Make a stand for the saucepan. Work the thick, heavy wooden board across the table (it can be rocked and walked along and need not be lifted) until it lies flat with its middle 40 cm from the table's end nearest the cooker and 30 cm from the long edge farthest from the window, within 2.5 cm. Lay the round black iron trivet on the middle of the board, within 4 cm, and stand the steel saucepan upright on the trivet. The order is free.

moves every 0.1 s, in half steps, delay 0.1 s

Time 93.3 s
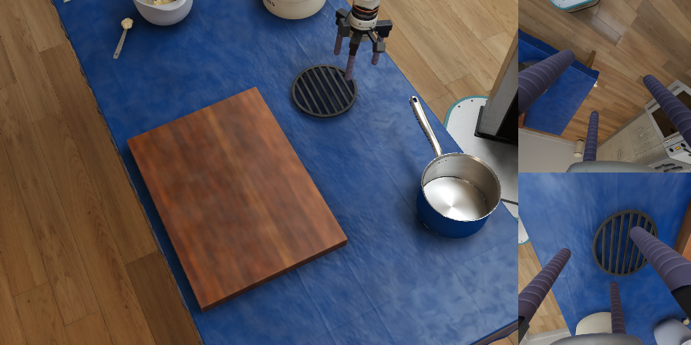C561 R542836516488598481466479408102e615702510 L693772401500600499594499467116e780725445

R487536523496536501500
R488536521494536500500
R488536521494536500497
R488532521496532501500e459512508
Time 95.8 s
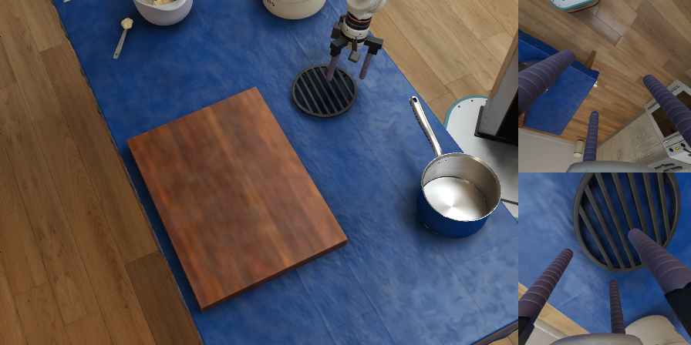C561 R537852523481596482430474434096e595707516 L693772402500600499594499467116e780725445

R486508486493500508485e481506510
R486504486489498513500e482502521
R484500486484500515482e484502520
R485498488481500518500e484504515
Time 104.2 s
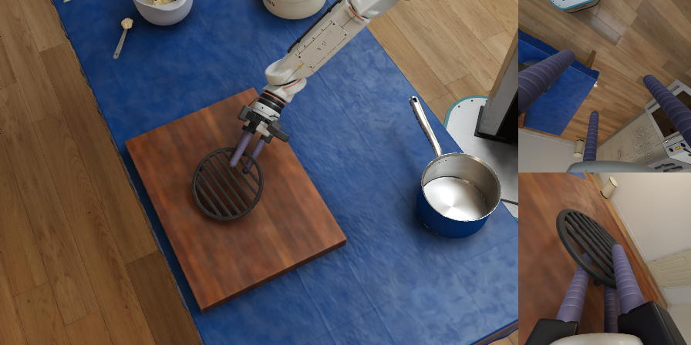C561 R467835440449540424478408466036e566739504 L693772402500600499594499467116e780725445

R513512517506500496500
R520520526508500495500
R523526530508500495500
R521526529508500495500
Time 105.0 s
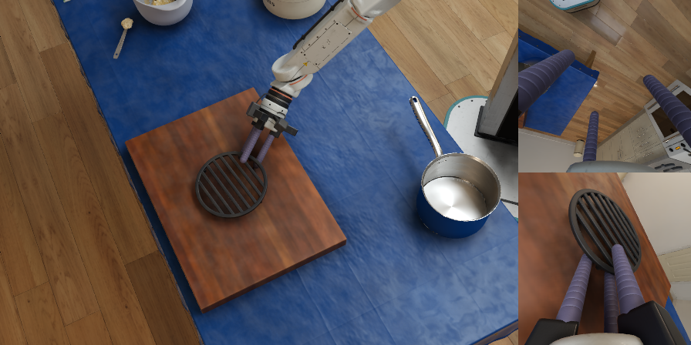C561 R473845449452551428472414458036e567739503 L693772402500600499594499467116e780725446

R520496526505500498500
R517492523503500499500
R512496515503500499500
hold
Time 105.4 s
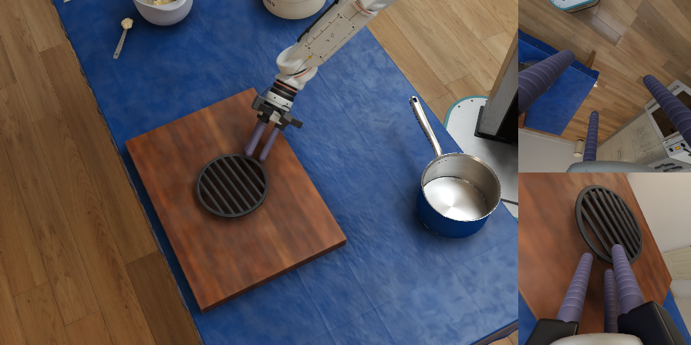C561 R476845455453554430470416455036e569735505 L693771402500600499594499467116e780725445

R502498501
hold
hold
hold
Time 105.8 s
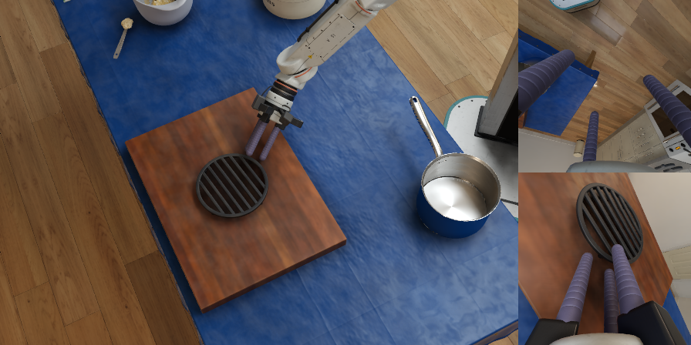C561 R476845455453554430470416455036e569735505 L693772402500600499594499467116e780725445

hold
R504496501
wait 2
R503482503
R507466505500500500497
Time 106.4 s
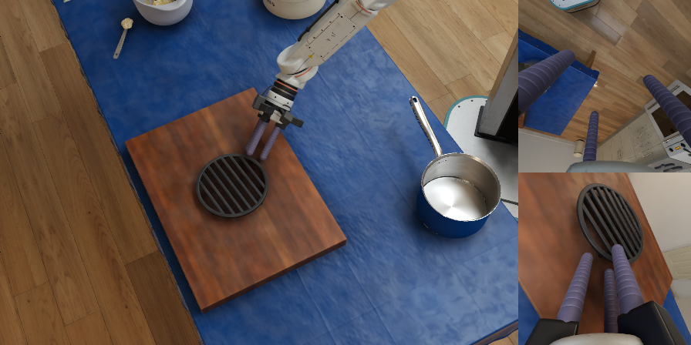C561 R476845455453554430470416455036e569735505 L693772402500600499594499467116e780725445

R512446507e525468501
R518436502503498499500e537462497
R528446482508498495500
R538468460513498492496
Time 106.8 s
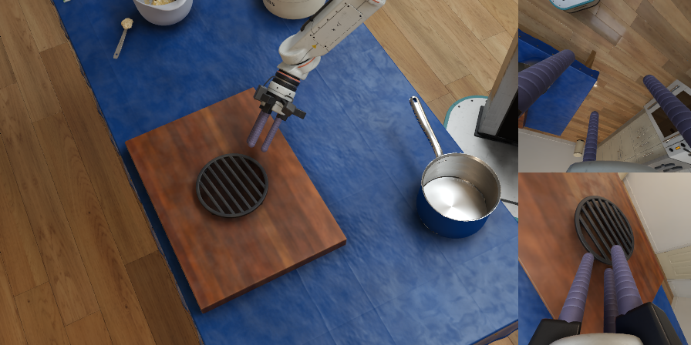C561 R478835455454555430470416454033e574728505 L693771402500600499594499467116e780725445

R550490437516498491500
R557506425519498488497e553502441
R558512421521498489500e555510437
R558512421521498489497e553516441
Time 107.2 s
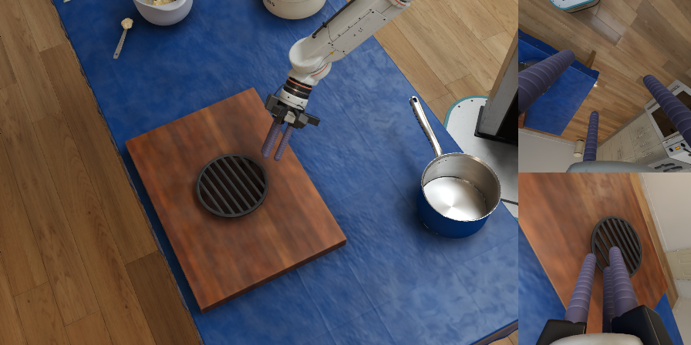C561 R488832443459566437465425444026e586724497 L693772402500600499594499467116e780725445

R560510422519498488500e554524439
R559510424519498488497e555532435
R559510424520496486500e554542434
R560512422522496487497
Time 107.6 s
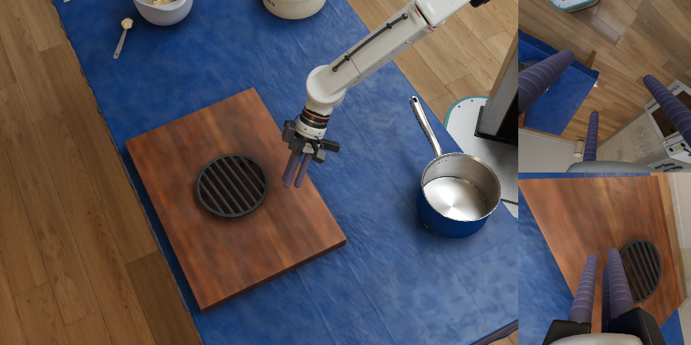C561 R501835425467578447460438433020e598728484 L693771402500600499594499467116e780725446

R558512421522498487500
R558510423519500488500
R557510425519498488500
R559510426519498488497e514564460
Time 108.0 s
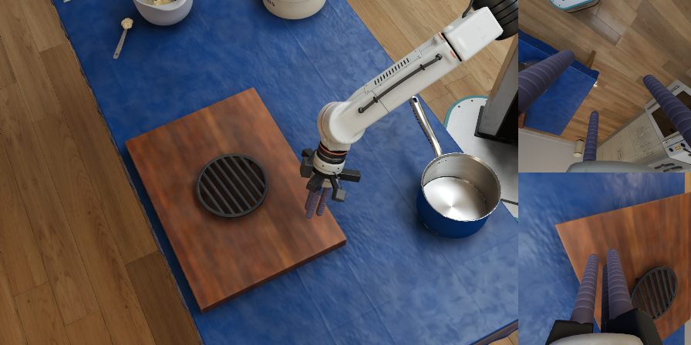C561 R514838407476589461456454423017e608739472 L693772401500600499594499467116e780725446

R556510429517498487500e503564467
R551508435517498489500e490560475
R536504453512500491500e484548486
R523502472506500494500
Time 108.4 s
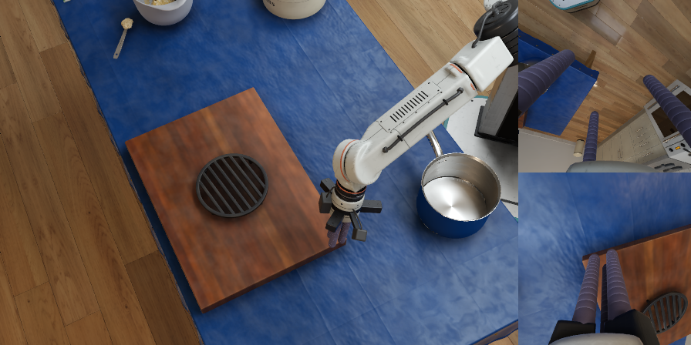C561 R526841391485595474454470416014e610751465 L693772402500600499594499467116e780725446

R510500489
hold
hold
hold
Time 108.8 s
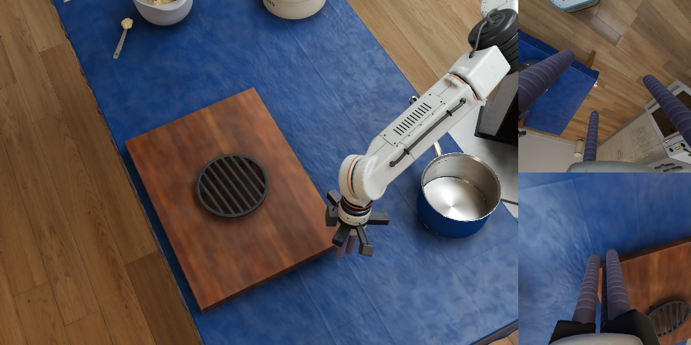C561 R529842387487597477454474415014e609754464 L693772402500600499594499467116e780725446

hold
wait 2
R499498502
hold
hold
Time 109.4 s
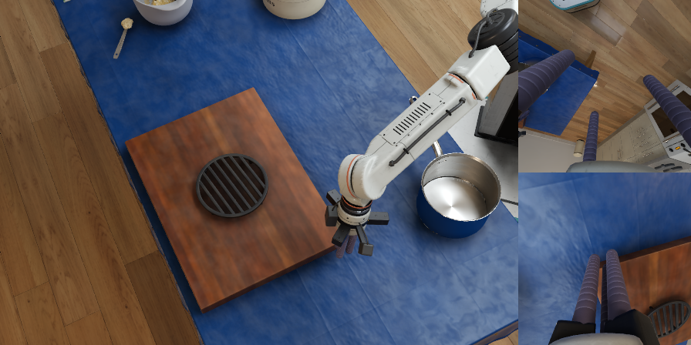C561 R528842387488596477454474415014e609754464 L693772402500600499594499467116e780725446

hold
R501506503
R501514503
R501528504
R501538504
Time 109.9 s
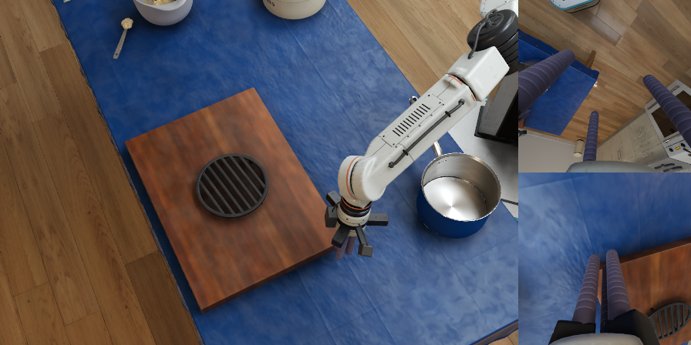C561 R528844387488597477454474415014e608755464 L693772402500600499594499467116e780725446

R500542506
R497536508
R495528515
R493516525500498500500
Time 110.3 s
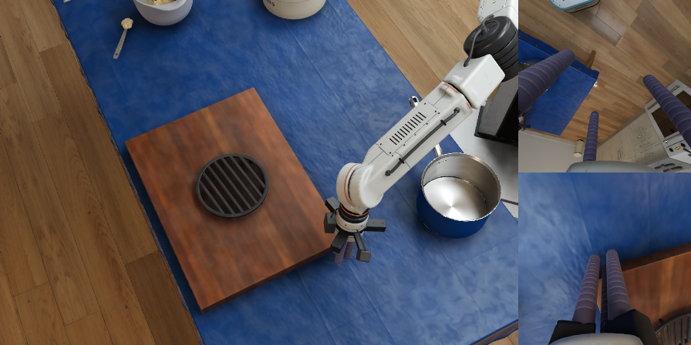C561 R528852388488597477454474415014e607759463 L693772402500600499594499467116e780725446

R495506538500496500500
R494504557502494501500e508484503
R491504573502494501500
R487502584502494501500
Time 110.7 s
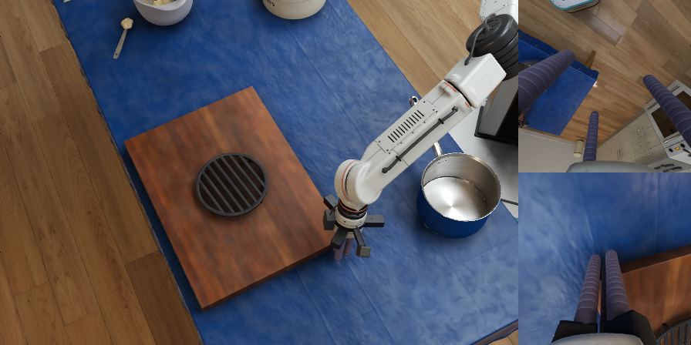C561 R528855392488596476457473414012e609756463 L694772401500600499595500467116e781725446

R489502579503492499500
R491502571503490499500
R497502567502490501500e497480509
R500502566502490501500e498480510
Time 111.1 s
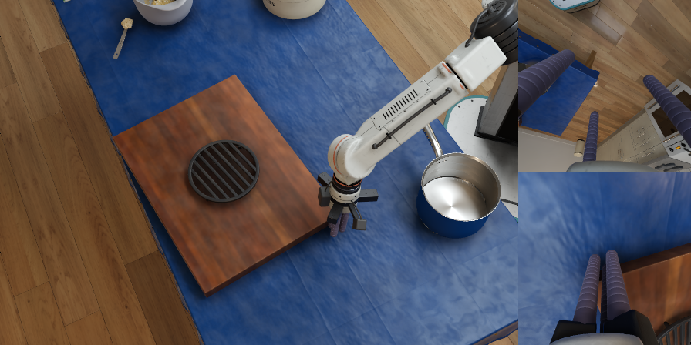C561 R526855407490596475463473411013e609748467 L693771402500600499594499467116e780725446

R498502563503492499500e493482512
R497500561501492498500e490484511
R496500547e490488509
R497500533500498500500e492494505
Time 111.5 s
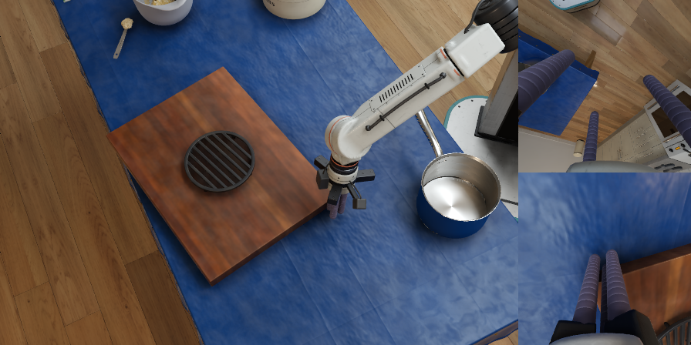C561 R526855419491596475469473409014e609742470 L693772402500600499594499467116e780725446

R498500516
hold
hold
hold
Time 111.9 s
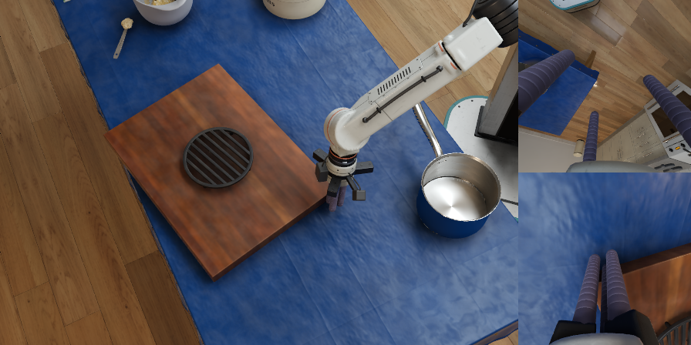C561 R526855423491596475470473408014e608740471 L693772402500600499594499467116e780725446

R501492503
R505480498
R506458494
R504440495
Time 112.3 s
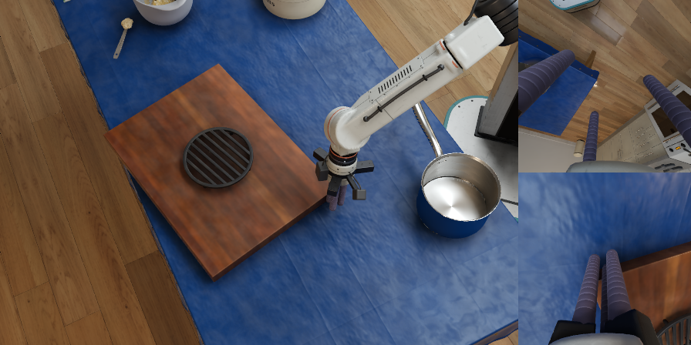C561 R527852422492596475470474408014e609739471 L693772402500600499594499467116e780725446

R484438509499506504500
R460450528495512507500e498486510 L501498503
R434470546493516508500e481494510
R418486557492520510500e466500511
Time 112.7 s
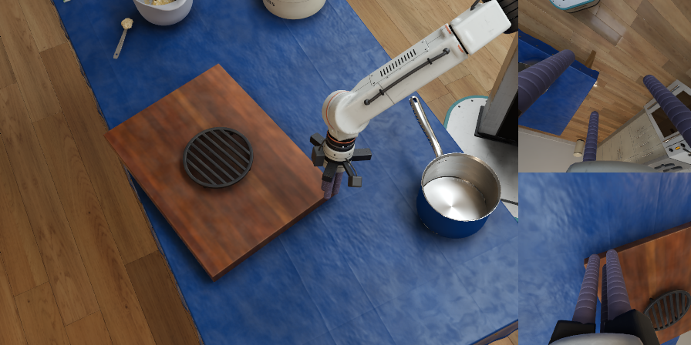C561 R521841426487595473466470411014e611734474 L693771402500600499594499467116e780725446

R409494563491524512500e462504512 L499498502
R409494565491524514500e459506513
R413494564489524513500e459506515
R413492564489524513500e457508514
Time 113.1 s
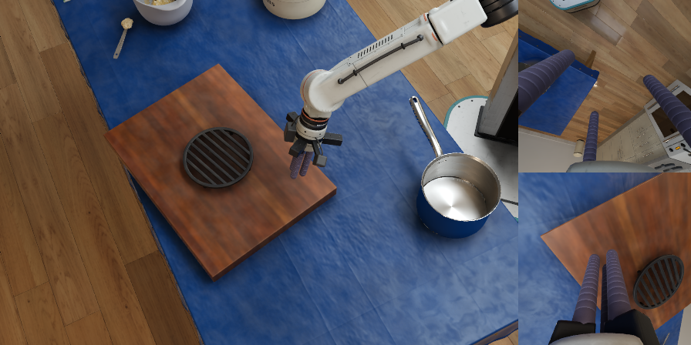C561 R501840439474592471454461420014e603733477 L693771402500600499594499467116e780725446

R411494564491524514500
R411494564491524514500
R410494565491524514500e453516517
R410492565491524514500e455520518
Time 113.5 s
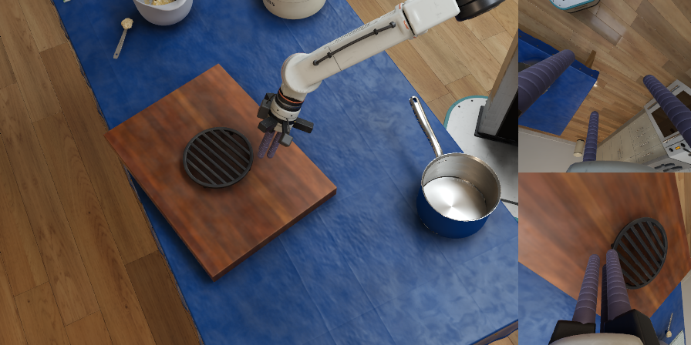C561 R481839453460587470444451433014e593734482 L693771402500600499594499467116e780725446

R412494566491524514500e453522519
R412494566491524514500e452524521
R413494564491524514500e451526523
R413496564491524514500e451530523
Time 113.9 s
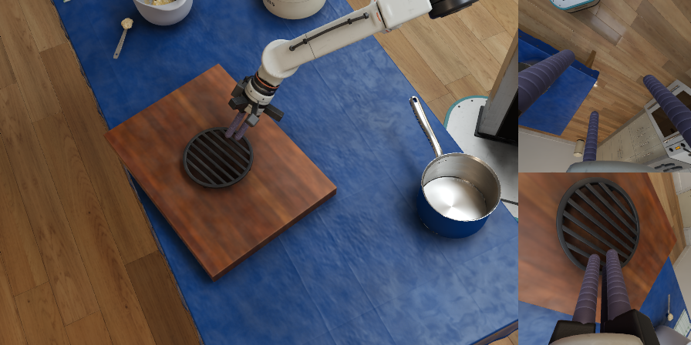C561 R461838467447580473438441448014e582738487 L693771402500600499594499467116e780725446

R412496566490524516500e451532525
R414496567490524516500e453536525
R415496565491524514500e453544525
R416498563491522514500e453550525
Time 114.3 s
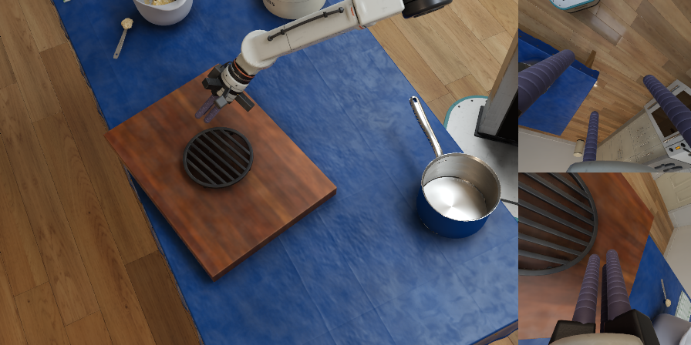C561 R441838482435573478436432464014e571744493 L693771402500600499594499467116e780725446

R413498564491522514500
R412500566491524514500
R414500567490524516500
R417500564490524516500e458578529
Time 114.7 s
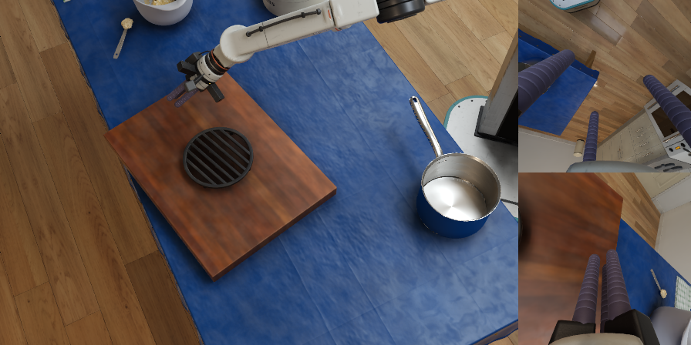C561 R421839496426565486438424480014e560756500 L693771402500600499594499467116e780725446

R424500558491522514500e463588525
R430500551491518512500e464590534
R446498542494514511500
R464498529495510507500
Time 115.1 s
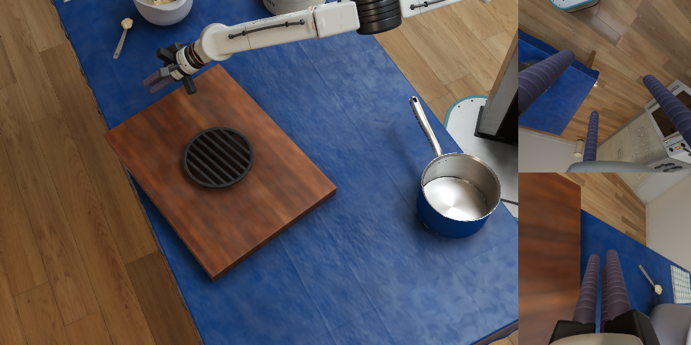C561 R404840509419558494442419494014e552773508 L693771402500600499594499467116e780725445

R483496513496506505500
R496496505
hold
hold
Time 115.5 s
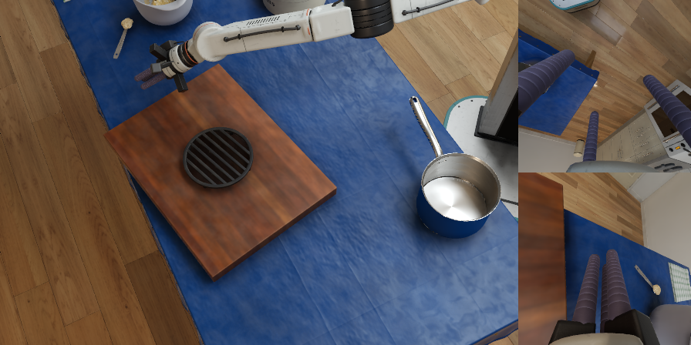C561 R400840511417556496444417498014e549780512 L693771402500600499594499467116e780725445

hold
hold
R506496502
R508494503
hold
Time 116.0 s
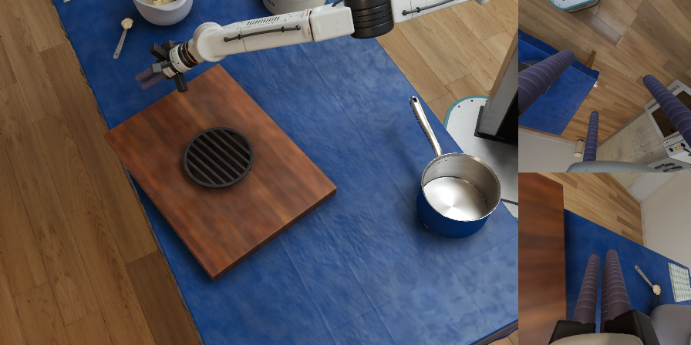C561 R400840511417556496444417498014e549780512 L693771402500600499594499467116e780725445

hold
R506498502
hold
R506498502
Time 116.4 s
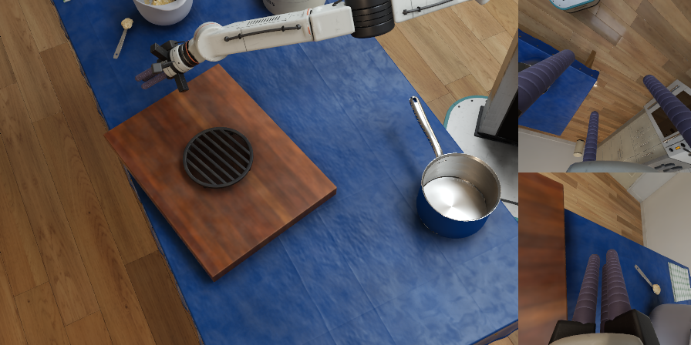C561 R401840511417556496444417498014e549779512 L693771402500600499594499467116e780725445

R506504502
R504514501
R504528501
R506538502
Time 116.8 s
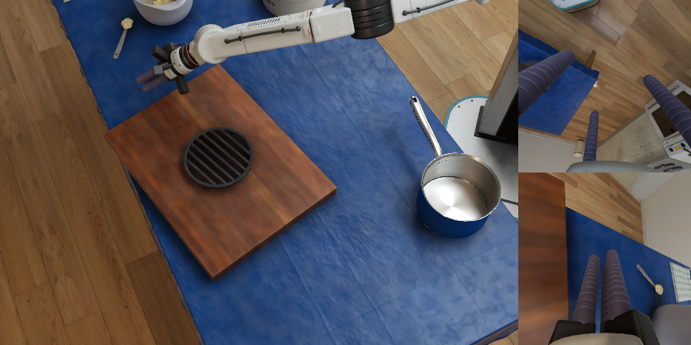C561 R401843511417556496444417498014e549781512 L693771402500600499594499467116e780725445

R507540498
R510536495
R515526488
R521514482
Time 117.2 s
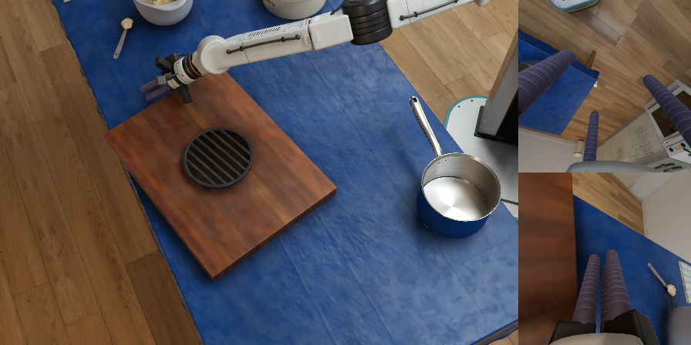C561 R402852510417556496444417498014e548786513 L693771402500600499594499467116e780725445

R532508477e518494462
R542506466501500498500e523482453 Le494502498
R550508454501502498500
R553508447
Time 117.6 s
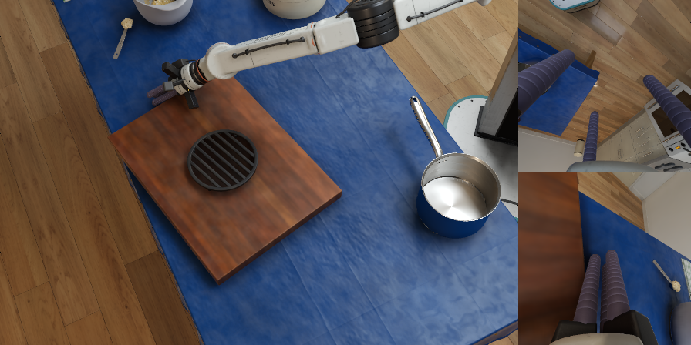C561 R407853506417555497445417499013e551783507 L693771402500600499594499467116e780725445

R554506449
R555506454503500499500
R554506458503502499500
R555506454
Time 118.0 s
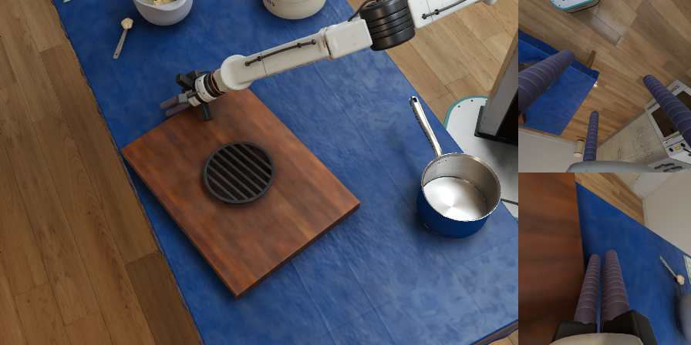C561 R417853497417556499444417500013e557774498 L693771402500600499594499467116e780725445

R557506453500502500500
R558506451500502500500 L503500499
R556506450502502501500
R554506451502502501500
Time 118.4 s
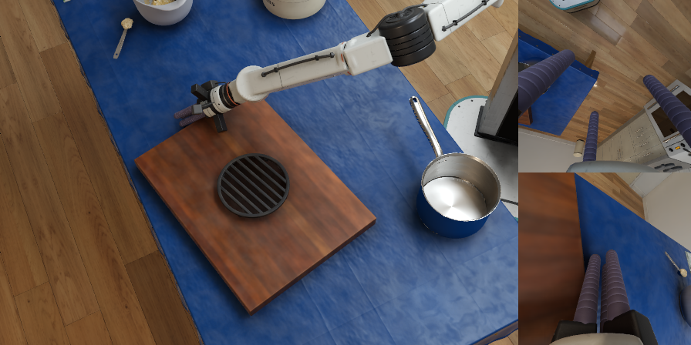C561 R427853488417556500444417501013e567773486 L693771402500600499594499467116e780725445

R554508451500502500500
R556508452501502498500
R556508450503502499500
R555506448502502501500
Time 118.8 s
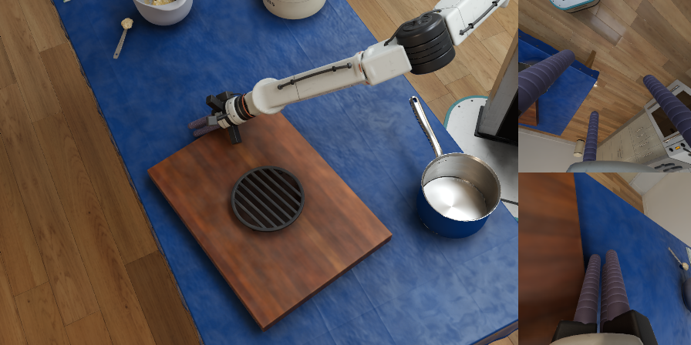C561 R437853480417556502444417503013e575771478 L693771402500600499594499467116e780725445

R557506448500502500500
R556508450500502500500
R556508450503502499500
R556508452503502499500
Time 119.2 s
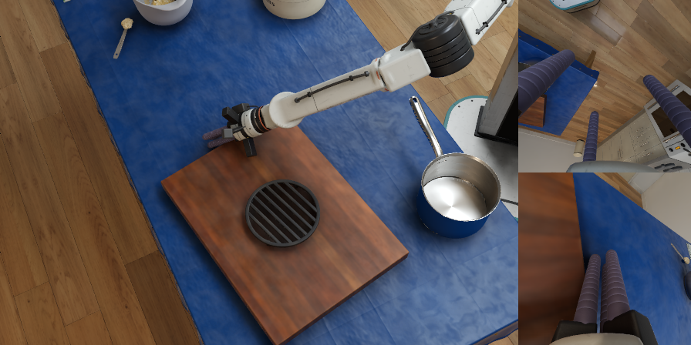C561 R447853471417555505445417504013e583767473 L693771402500600499594499467116e780725445

R554508451500502500500
R547508458500502500500
R536508464
R526508475
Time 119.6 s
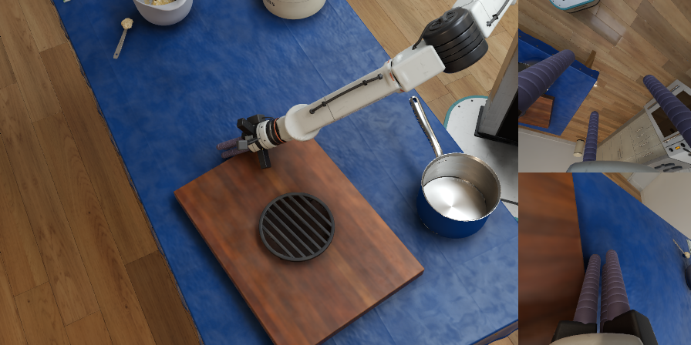C561 R456853463417555507445417505013e588761471 L693771402500600499594499467116e780725445

hold
hold
hold
R507508486
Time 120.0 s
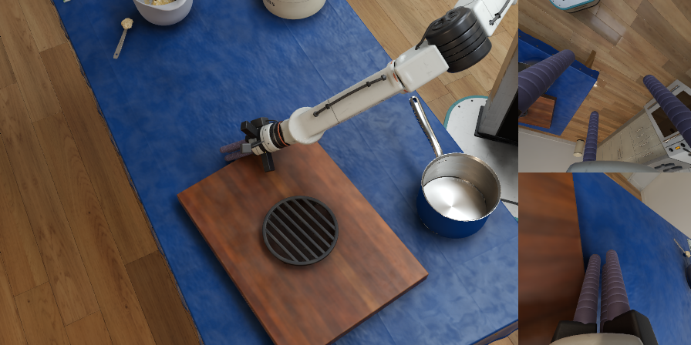C561 R458853462417555507445417506013e589760471 L693771402500600499594499467116e780725445

R506508479
R504506472
R503506467
hold
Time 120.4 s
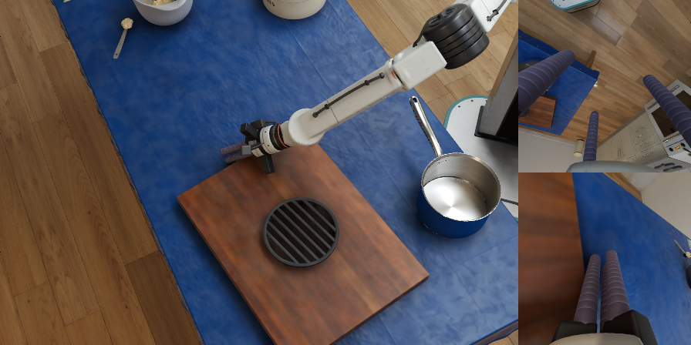C561 R458853459417556507445417505013e588759472 L693771402500600499594499467116e780725445

hold
R505508491
hold
R505506493
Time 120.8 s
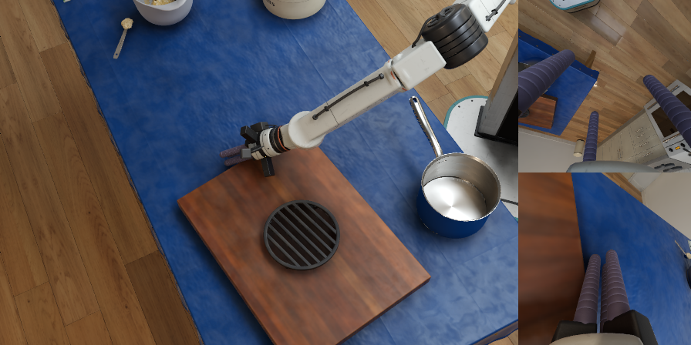C561 R458853458417556506445417505013e587759472 L693771402500600499594499467116e780725445

R501500496
R500490500
R495468507
R497444514500500500503
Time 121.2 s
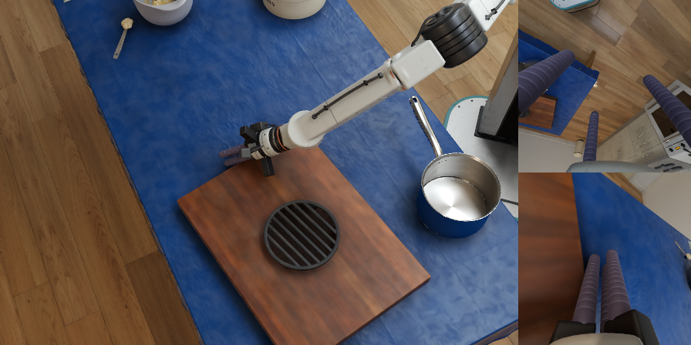C561 R457852458417556506444417505014e587758473 L693772401500600499594499467116e780725445

R514434514501498496500
R534436506501496492505
R562452493502492484500e506414547
R587472483504490478503e508414554
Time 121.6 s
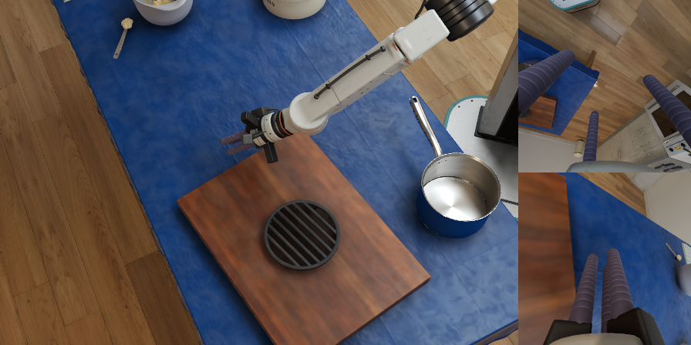C561 R462839459420560504440420503019e587744479 L693771402500600499594499467116e780725446

R602484475504488476500e503418563 L504500499
R605488474503486474503e495426573
R606490477503486474500e490436575
R607490481503486474500e487448576
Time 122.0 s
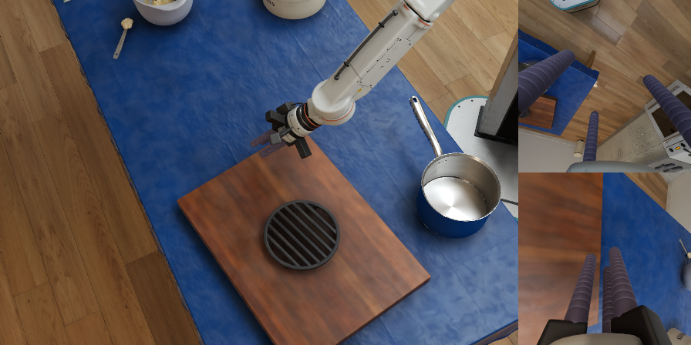C561 R483836454432573499427432494025e590726492 L693771402500600499594499467116e780725446

R607488479504486472500e484458573
R608488477504486472505
R607488479503486474500
R607490479502486471503
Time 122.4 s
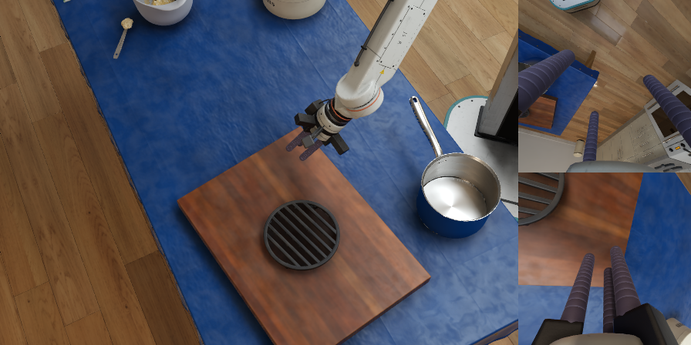C561 R506833449447585495417447484030e589715507 L693771402500600499594499467116e780725446

R607488479504486472500e480490548
R607488481504486472500e486494538
R609488480504486472500e484498533
R609488480504486472505e480502527
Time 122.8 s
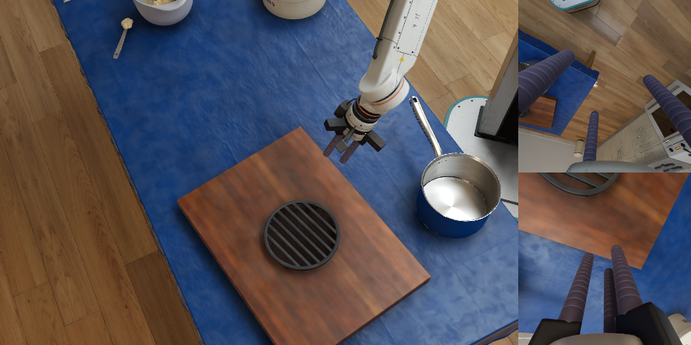C561 R530831445466594492410465473033e586711519 L693771402500600499594499467116e780725446

R609486480504486472500e480504520
R607486479504486472503e482508515
R609486482504486472500e480512510
R609488482503486474500e480514503
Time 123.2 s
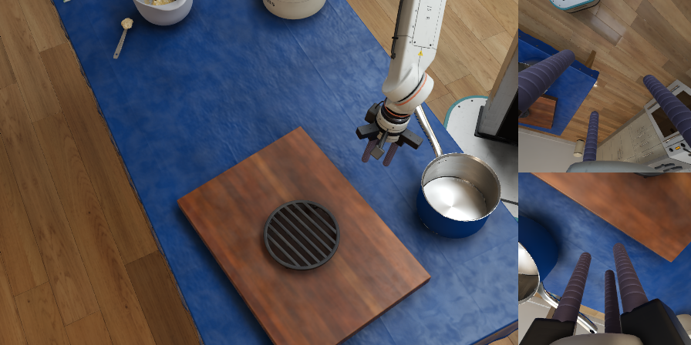C561 R553828440486599492409484462041e584710525 L693771402500600499594499467116e780725445

R602492482503488474500e481516495
R593498485503488475500e481518487
R570502489502492482500
R544504495500496487500
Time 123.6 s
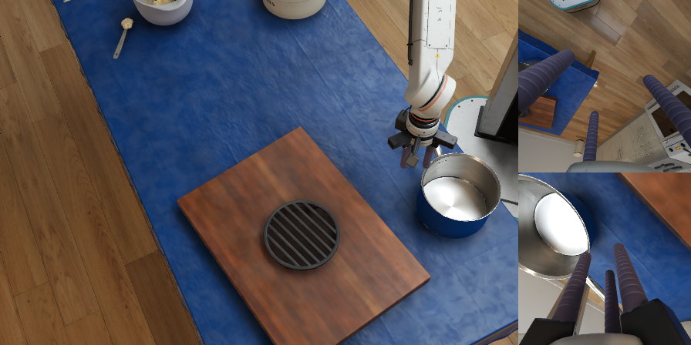C561 R574826436504600494412501453041e581712525 L693771402500600499594499467116e780725446

R522502497501498492500
R506500500
hold
hold
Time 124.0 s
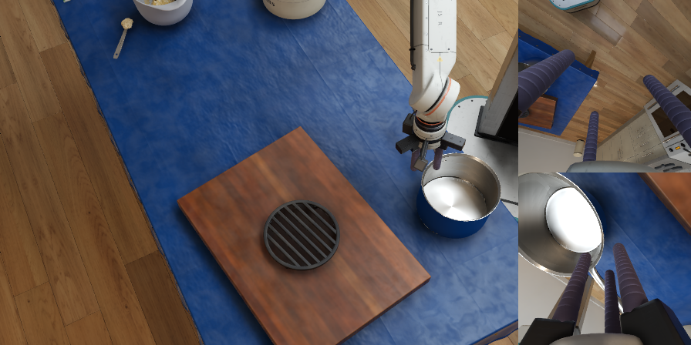C561 R578827435509599495413505452041e579714524 L693771402500600499594499467116e780725446

hold
hold
R499500502
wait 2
R499498502
hold
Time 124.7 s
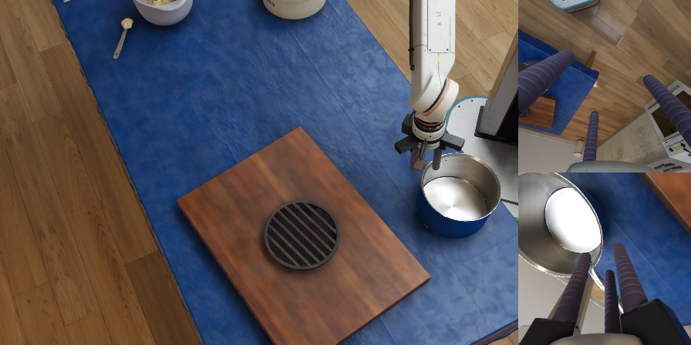C561 R578827435509599495412505452041e579714524 L693771402500600499594499467116e780725446

hold
R504512501
R504526499
R505546498
